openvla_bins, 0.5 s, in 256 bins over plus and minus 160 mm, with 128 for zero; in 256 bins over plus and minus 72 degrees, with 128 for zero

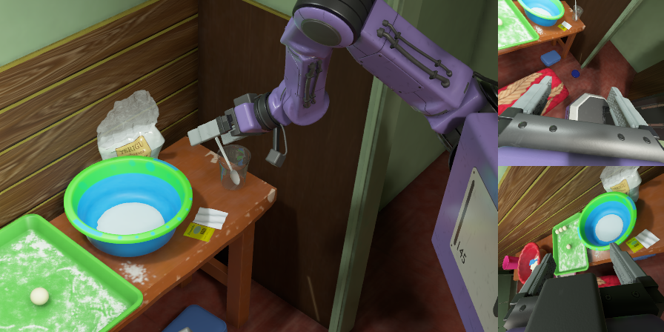R -71 -56 1409, -79 30 53, 54 -5 84, 94. L -25 276 984, 13 -6 99, 97 -18 -14, 94. Camera 1713, 4 -77 -63

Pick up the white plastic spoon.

81 99 129 130 129 172 255 128 128 128 128 128 128 255
